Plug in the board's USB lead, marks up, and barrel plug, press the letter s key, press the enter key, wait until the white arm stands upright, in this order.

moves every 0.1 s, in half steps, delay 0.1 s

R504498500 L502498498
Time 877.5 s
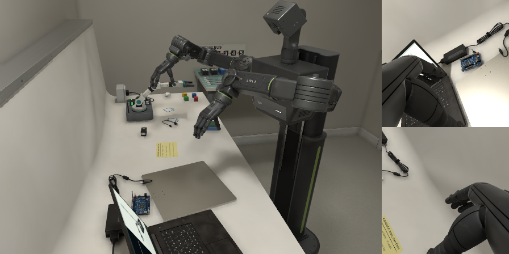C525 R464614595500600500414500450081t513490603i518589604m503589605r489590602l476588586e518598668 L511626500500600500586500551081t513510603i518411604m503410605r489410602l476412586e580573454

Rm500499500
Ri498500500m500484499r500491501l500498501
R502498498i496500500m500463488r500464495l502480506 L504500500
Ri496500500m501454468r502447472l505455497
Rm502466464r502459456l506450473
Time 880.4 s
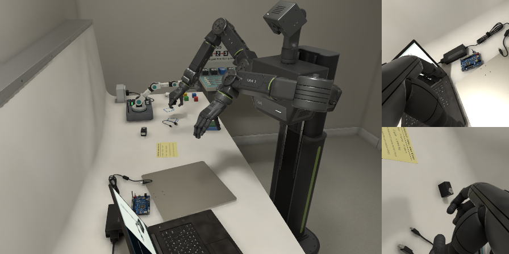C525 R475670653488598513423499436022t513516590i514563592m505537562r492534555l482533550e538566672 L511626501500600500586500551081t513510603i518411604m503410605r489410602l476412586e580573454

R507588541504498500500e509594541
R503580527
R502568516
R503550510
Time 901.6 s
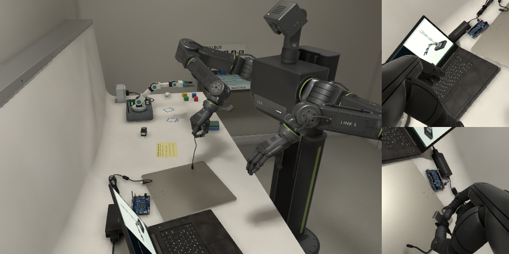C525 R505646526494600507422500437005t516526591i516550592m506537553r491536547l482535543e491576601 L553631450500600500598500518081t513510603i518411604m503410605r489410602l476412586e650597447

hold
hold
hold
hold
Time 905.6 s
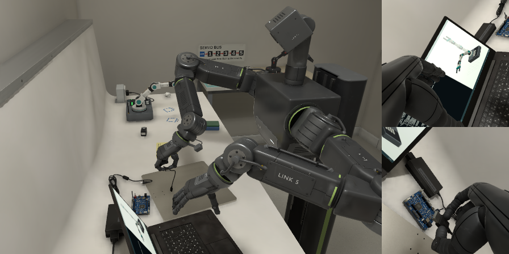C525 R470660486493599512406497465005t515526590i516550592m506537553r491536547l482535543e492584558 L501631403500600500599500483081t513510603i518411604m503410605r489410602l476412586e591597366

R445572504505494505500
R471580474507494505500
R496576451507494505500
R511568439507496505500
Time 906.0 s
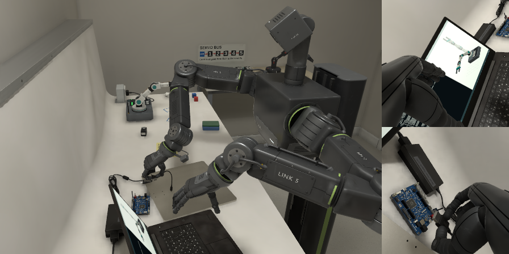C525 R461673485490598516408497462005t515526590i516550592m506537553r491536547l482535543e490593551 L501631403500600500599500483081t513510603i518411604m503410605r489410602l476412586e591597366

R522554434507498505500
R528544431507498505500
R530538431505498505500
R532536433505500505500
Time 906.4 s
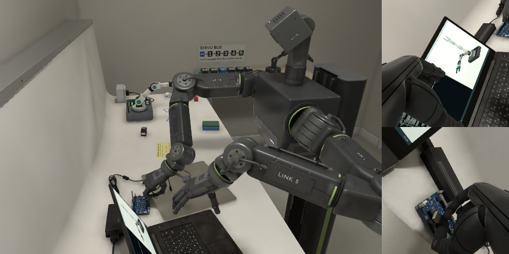C525 R464683473488597521408497460005t515526590i516550592m506537553r491536547l482535543e490601537 L501631403500600500599500483081t513510603i518411604m503410605r489410602l476412586e591597366

R527534441505500505500
R522534450505500505500e519542442
R515532461506500503500e517550458
R509528471504500502500e515550472
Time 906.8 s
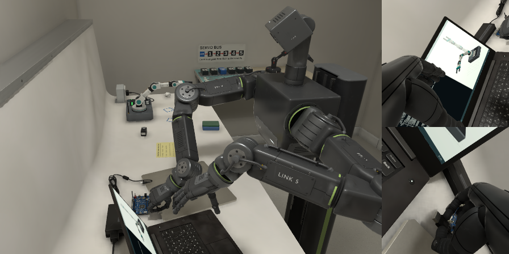C525 R468689463486596525408496460005t515526590i516550592m506537553r491536547l482535543e494608525 L501631403500600500599500483081t513510603i518411604m503410605r489410602l476412586e591596366

R506518485e510538485
Re504518496
R502500500
hold
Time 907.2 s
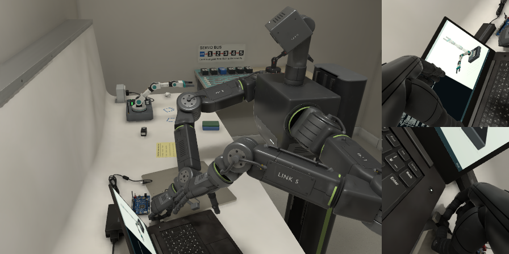C525 R469693460485595526408496460005t515526590i516550592m506537553r491536547l482535543e495613524 L501631403500600500599500483081t513510603i518411604m503410605r489410602l476412586e591597366

hold
hold
hold
hold
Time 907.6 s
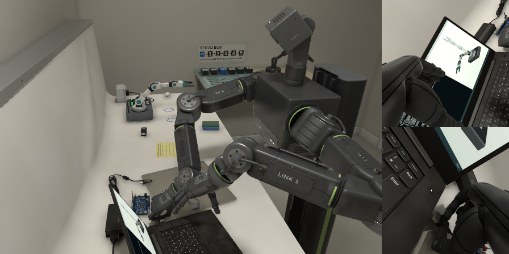C525 R469693460485595526408496460005t515526590i516550592m506537553r491536547l482535543e495613524 L501631403500600500599500483081t513510603i518411604m503410605r489410602l476412586e591597366

hold
hold
hold
hold
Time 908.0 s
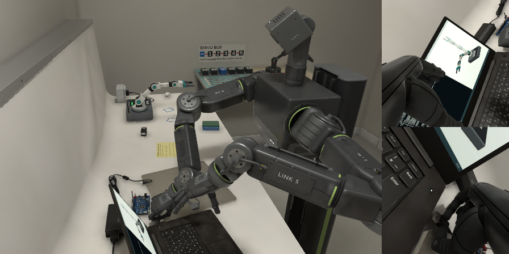C525 R469693460485595526408496460005t515526590i516550592m506537553r491536547l482535543e495613524 L501631403500600500599500483081t513510603i518411604m503410605r489410602l476412586e591597366

R500500498500502500500e504514500
R500502496500504502500e506520499
R501504494e507522495
R503502492498502502500e506522497
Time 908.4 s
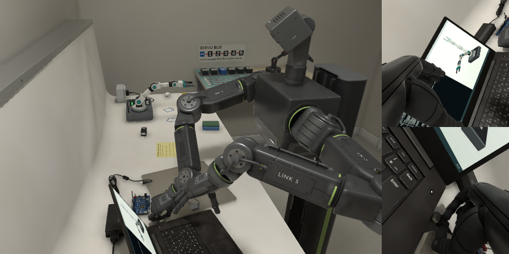C525 R469693459485595526408496462005t515526590i516550592m506537553r491536547l482535543e495615524 L501631403500600500599500483081t513510603i518411604m503410605r489410602l476412586e591597366

R505500491e506520497
R507500491e506520497
R507500489e507520495
R507500489e507518493
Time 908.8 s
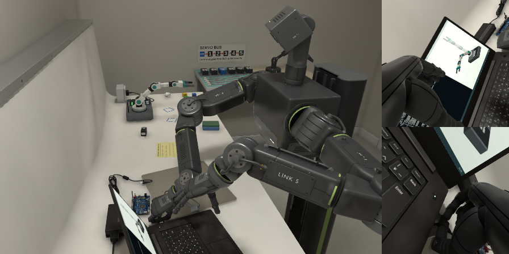C525 R470693457485595526408495462005t515526590i516550592m506537553r491536547l482535543e496619523 L501631403500600500599500483081t513510603i518411604m503410605r489410602l476412586e591597366

Re505512493
hold
hold
hold
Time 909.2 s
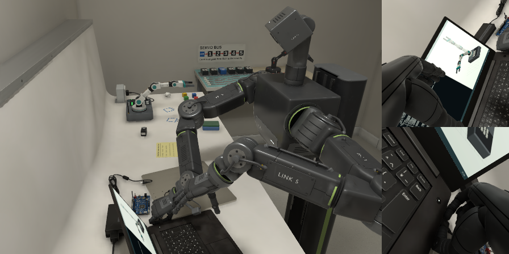C525 R470693456485595526408495462005t515526590i516550592m506537553r491536547l482535543e497620523 L501631403500600500599500483081t513510603i518411604m503410605r489410602l476412586e591597366

hold
hold
R502498504e502508504
R499498508e501512510
hold
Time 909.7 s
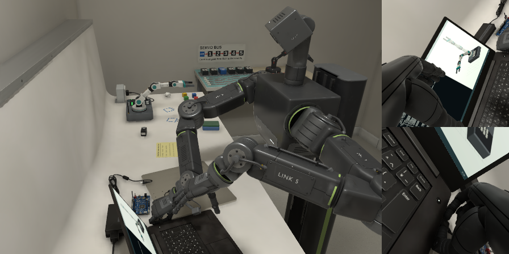C525 R470693456485595526408495462005t515526590i516550592m506537553r491536547l482535543e497621524 L501631403500600500599500483081t513510603i518411604m503410605r489410602l476412586e591597366

hold
hold
hold
R499498508
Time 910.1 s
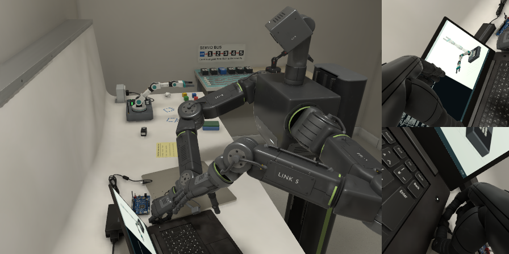C525 R470693456485595526408495462005t515526590i516550592m506537553r491536547l482535543e497622524 L501631403500600500599500483081t513510603i518411604m503410605r489410602l476412586e591597366

R499498512
R499498512
R499498510e498494502
R500498504
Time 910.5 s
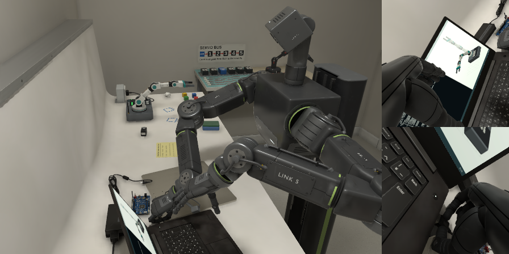C525 R470693458485595525408495462005t515526590i516550592m506537553r491536547l482535543e496621526 L501631403500600500599500483081t513510603i518411604m503410605r489410602l476412586e591597366

R502498498t502508497
R505498491e507514493
R507498489e509520493
R507498491e509522495
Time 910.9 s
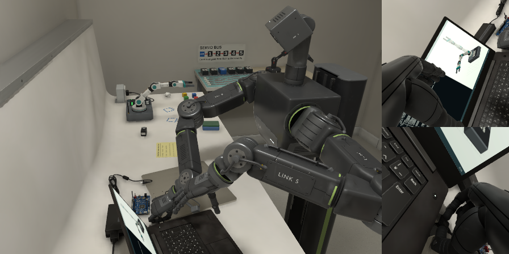C525 R470693457485595526408495462005t516526590i516550592m506537553r491536547l482535543e497622525 L501631403500600500599500483081t513510603i518411604m503410605r489410602l476412586e591597366

R507498495e506518497
R504500496e506518499
Re506518499
hold
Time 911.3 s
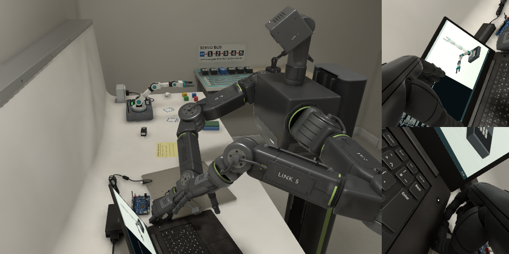C525 R470693456485595526408495462005t515526590i516550592m506537553r491536547l482535543e498625525 L501631403500600500599500483081t513510603i518411604m503410605r489410602l476412586e591597366

hold
hold
R502498500
R502500502
R500500504
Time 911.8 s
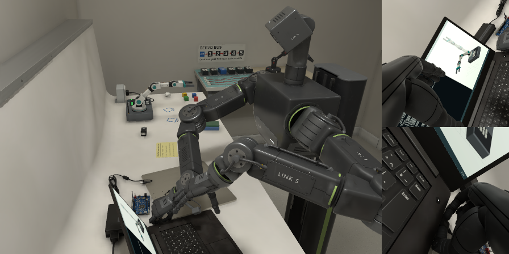C525 R470693456485595525408495462005t515526590i516550592m506537553r491536547l482535543e498626526 L501631403500600500599500483081t513510603i518411604m503410605r489410602l476412586e591597366

R499500506e496490498
hold
hold
hold
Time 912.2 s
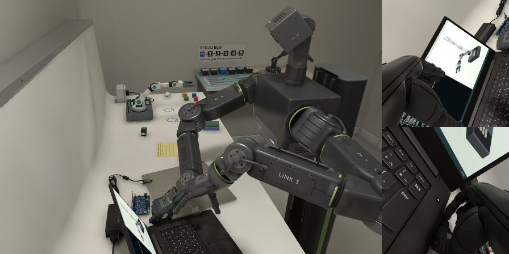C525 R470693456485595525408495462005t515526590i516550592m506537553r491536547l482535543e498624525 L501631403500600500599500483081t513510603i518411604m503410605r489410602l476412586e591597366

hold
Li499500500m500506500r500501500
Li498500500m500528495r500517501l501507503
Li496500500m501546477r501544490l503531505
Li496500500m502542464r502552464l506551488
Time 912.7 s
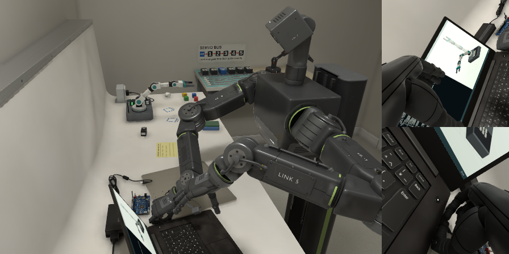C525 R470693456485595526408495462005t516526590i516550592m506537553r491536547l482535543e498624525 L501631403500600500599500483077t513510603i516411604m503431603r490422603l477418588e591597366

Lm501522468r502535457l505544464
Lm501506484l504520461
Lm500502494l500502478
Lm500501495l500500495
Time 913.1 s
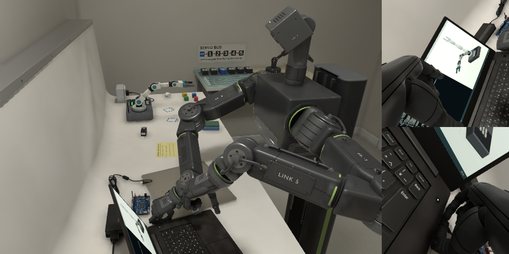C525 R470693456485595526408495462005t516526590i516550592m506537553r491536547l482535543e498624525 L501631403500600500599500483060t513511603i513412604m505463567r492467560l482468554e591597366

Rt500506498i500494497 Lt500498501i500503501m500500496r500499496l500500498
R502496504t500502499i500498499 Lt500492501i500508499
R502492502t500499500i500501500 L501500506t500490498i500512493
R500476504t500498500e492476497 L499504526t500489494i500512488
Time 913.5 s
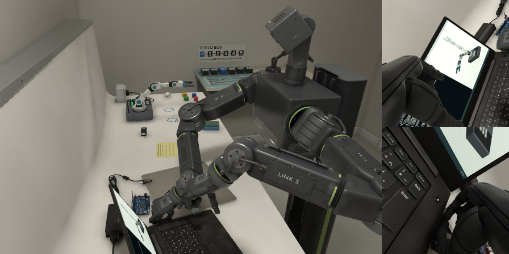C525 R470693456485595526408495462005t516526590i515550592m506537553r491536547l482535543e497624526 L501631403500600500599500483052t513507604i513420605m505463563r492466556l482467550e591597366

R497458508t500498500i500502500e486456502 L496510550i500510488
R487440521496494498500t500497500i500504500m500500501r500500501l500500501e474428519 L493518580i501510493
R474434533495486495500t499496500i499507500m500499505r500500503l500500502e469414543 L490526602i501510497
R456446551491478491500t499498500i499505500m500500505r500499503l500499502e469422571 L488530617t499503489i501510499
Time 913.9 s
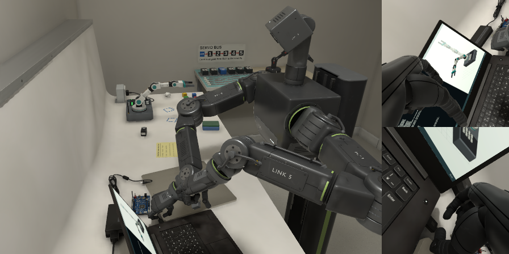C525 R469686458484596524408495460010t516522590i516554592m506537554r491536548l482535543e493613529 L500634412500600500599500483031t513492606i513435592m505463563r492466556l482467550e583593366

R442462564487470488500m500500505r500498505l501498505e476446598 L487532625t499499488i500505500
R433472571483466488500m500500505r500499504l500499503 L487532627t500491491i500505500
R433476573481464488500l500500503 L487532627t501489495
R431478572481464488500r500500502 L487532625t501489498i500502500
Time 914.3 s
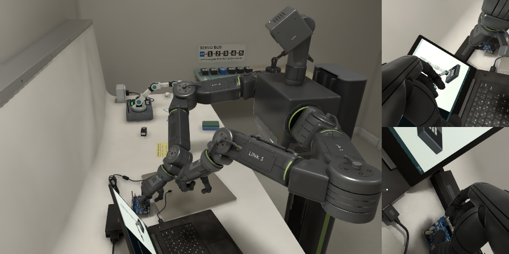C525 R459679468487598514417497445013t515521590i515557592m506537561r492534553l482533548e490605547 L497640433500600500599500483023t513489592i514443591m505463563r492466556l482467550e562587370

R433480571483464488500 L487532623t501490499e366482563
R436480567483466488500r500500502l501500501 L485536623500502500500t500498499i501505498m500500499r500500499l500500499e364490581
R440480563485468490500 L482540621498504502500t500502500i500501500m500500499r499500500l501500500e371500589
R452482551487474492500r500500501 L474548618494506503500t500499500m501500500r499500500e375514604
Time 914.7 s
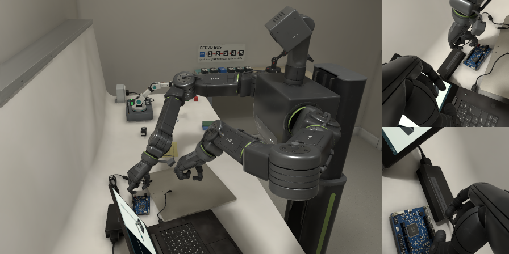C525 R447676480494600502431497428013t515521590i515557592m506537562r492534555l482533549e491600560 L494646455500600499598500483012t514480590i515446590m505463562r492466555l482467550e538585384

R463486538489482495500l500499501 L469554613489510505500m500500501r500500501e386524613
R479492522 L463562606485512506500t500497500i500501500r501500500e400530617
R493496509 L460568600481516506500t501492497i502508496m500500498r500500498l500500499e416536617
L455572595479516508500t501499500i500499500m499500500r500500499l499500500e427538622
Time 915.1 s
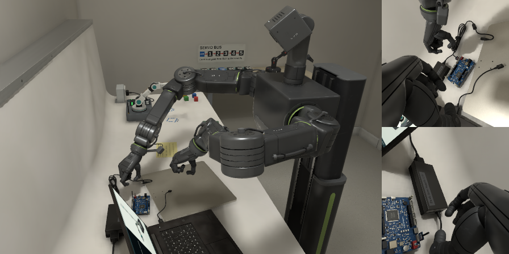C525 R441674486497600496438495421013t515521590i515557592m506537562r492534556l482532550e492599564 L488656475498600492597500477010t514478590i515446591m505463562r492466556l483467550e519589404

L453574591477518507500t500500501m500500501l499500500
L453576587477518509500m500500501r500500501l500500501
L457580577479518508500l501500500
L467580559485512506500
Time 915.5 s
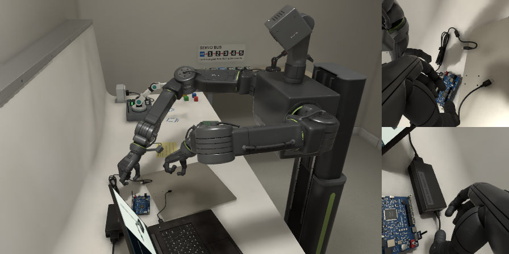C525 R441674486497600496438495421013t515521590i515557592m506537562r492534556l482532550e491598563 L479670491493597478594499467010t514476591i515445591m505464562r492467555l482467550e510597426

L478580536489508505500e491554561
L488570515e498548536
L496556502e499534522
L498534496e501522506
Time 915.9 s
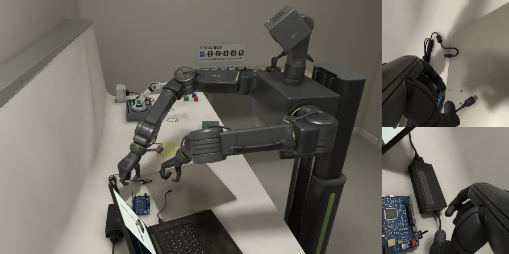C525 R441674486497600496438495421013t515521590i515557592m506537562r492534556l482532550e492598563 L475684498490596473593499462010t514476591i515444591m505463562r492467555l482467550e509605434

hold
hold
hold
hold
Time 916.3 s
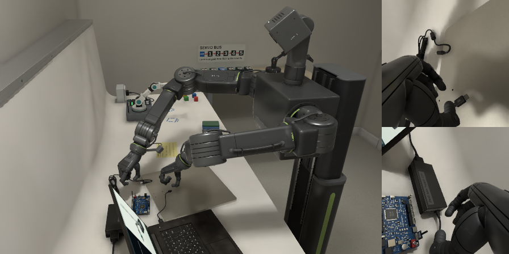C525 R441674486497600496438495421013t515521590i515557592m506537562r492534556l482532550e492599564 L475687498489596473593499462010t514476591i515444591m505463562r492467555l482467550e509607435

hold
hold
R504498496 L502498496
hold
R504498496
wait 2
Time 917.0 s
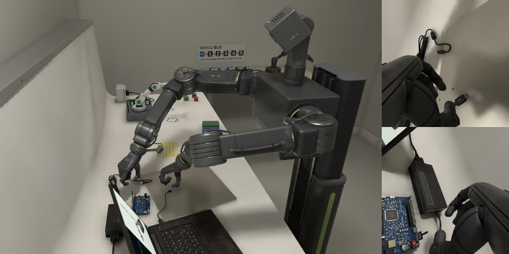C525 R441674486497600496438495421013t515521590i515557592m506537562r492534556l482532550e492599563 L475687497489596473593499462010t514476591i515444591m505463562r492467555l482467550e509607434

hold
L502516496502498502500
L503532494502496504500
L503538492
L502532496
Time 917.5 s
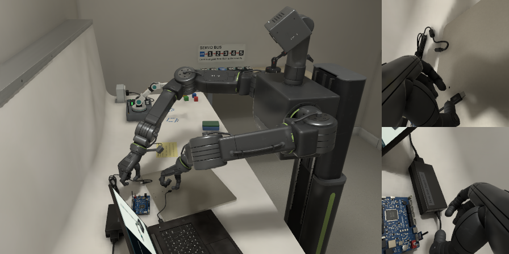C525 R441674486497600496438495421013t515521590i515557592m506537562r492534556l482532550e492599563 L475690497489596473593501463010t514476591i515444591m505463562r492467555l482467550e509609434

L502518498
hold
hold
L502498498
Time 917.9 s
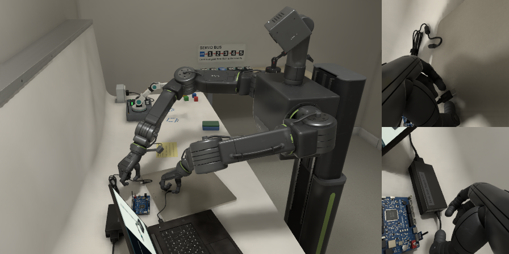C525 R441674486497600496438495421013t515521590i515557592m506537562r492534556l482532550e492599563 L475694496488596473593501464010t514476591i515444591m505463562r492467555l482467550e510612435

hold
Rt500503500i500497500 Lt500497500i500502501
Rt500505500i500495500 Lt500495500i500505501
Ri500495500 Li500505500
Rt500503500i501495500 Li501506500
Ri501495500 Li501506500
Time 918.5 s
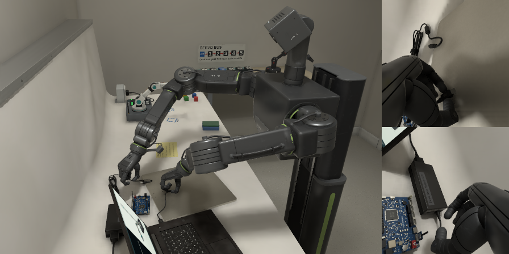C525 R441674486497600496438495421006t515526590i515552592m506537562r492534556l482532550e492599563 L475693496488596473593501464003t514472591i515450592m505464562r492467555l482467550e510612435

Rt500502500i501495500 Li501506500
Rt500502500i500497500 Lt500501499i500502499
Rt500503500 Lt501497497i501503497m500500498r500499498l500500499
Rt500504500 Lt501493496i501505496m500500497r500500497l500500498
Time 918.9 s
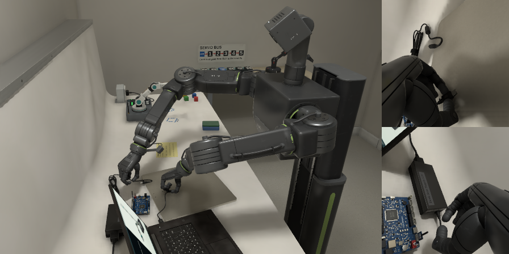C525 R441674486497600496438495421001t515528591i515547592m506537562r492534556l482532550e492599563 L475693496488596473593501464002t514473590i516453592m505464562r492466555l482467550e510612435

Rt500500499i500499499 Ll501500498
Rt500502498i501496498m500500499r500500499l500501499 Lt501495498i501505498m500500497r500500498l501500498
Rt500500499i500499500m499500501r500500499l500501500 Lt501498500i500503500r500500498l501500498
Rt500503499i500498499m499500500l500500499 L502496498i500503499m500500497r500500498l500500498
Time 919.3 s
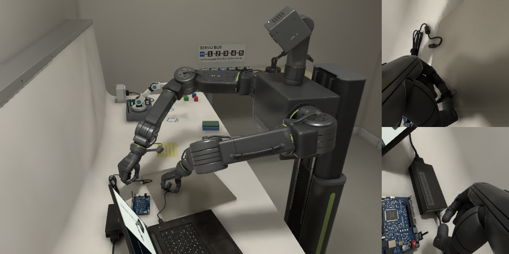C525 R441674486497600496438495421000t515530589i516545591m506537561r492534555l482533550e492599563 L475694496488596473593501464001t515472589i516453591m505463558r492466552l483467547e510612435

Rt500501501i500502501m500500501r500500501l501500500 L499486494502498500500r500500498
L496474485506494499500t500497499r500499498l500499499
L488468464512488497500e503478458
L482470444519482494500e512492431
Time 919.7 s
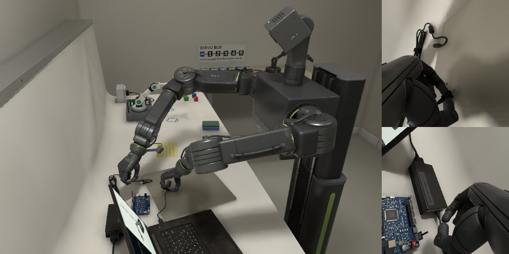C525 R441674486497600496438495421000t515531590i516547592m505537562r492534556l482533550e492599563 L474690494490596476594502467001t515472590i515453592m505463556r492466550l482466545e510610431

L476472429523476493500e523506410
R506502497500498500500 L473474422527474493500e529508405
R515514490500492500500 L469476422527474493500t501496498m500499499r500499500
R528532481500486500500 L467480422525474495500
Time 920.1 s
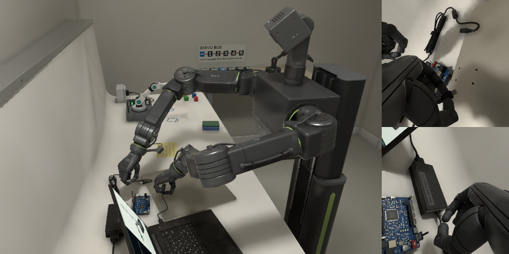C525 R441675485497600495440495421000t515531590i516547592m505537562r492534556l483533550e491599563 L469686482497599490598502482002t515472590i515453592m505463556r492465550l482466545e514610415

R542550471500480500500 L461488423523472495500t500497499
R548562467500478500500 L453498424521472496500
R541564473500482500500 L444508427518472498500
R528560483500488500500 L442514431516474500500e515510478
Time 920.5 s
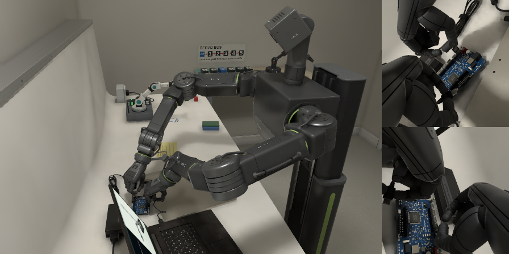C525 R448685480498600495450495414000t515531590i516547592m505537562r492534556l483533550e491605559 L461685468500600503600500499002t515472590i515453592m505463555r492465550l482466545e519611406

R513548493 L445524439514476502500e509512489
R506538499 L453532452510480501500t501496498i501504498l500499499e502520504
R504526500 L471538472t501495498m500500499r499500499
R504518500 L487536490502494502500i501505497r499499498l500499498
